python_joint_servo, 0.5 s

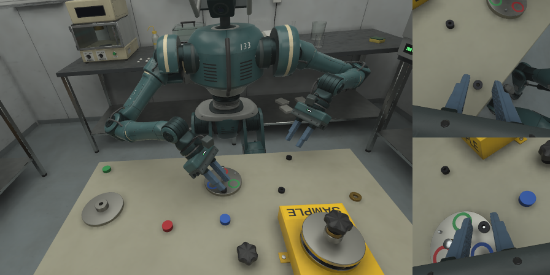R joints 44 38 -51 113 -116 65 -8, 464 -45 49, 29 61 -74, 91 -42 1, 29. L joints -16 68 9 144 -101 66 -14, 315 205 75, 30 -53 -79, -86 -51 0, 36. Torso joints 373. Base. Camera 952 -55 552, -82 -5 -57, 0 100 -8
right.servo_j([0.763, 0.663, -0.898, 1.973, -2.031, 1.137, -0.135])
right.gripper.move(0.029)
left.servo_j([-0.282, 1.179, 0.159, 2.513, -1.758, 1.154, -0.238])
left.gripper.move(0.036)
torso.move(0.373)
base.move(0.000, 0.000, 0.000)

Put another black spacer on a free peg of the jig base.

right.servo_j([0.902, 0.454, -0.950, 1.989, -2.195, 1.305, 0.183])
right.gripper.move(0.036)
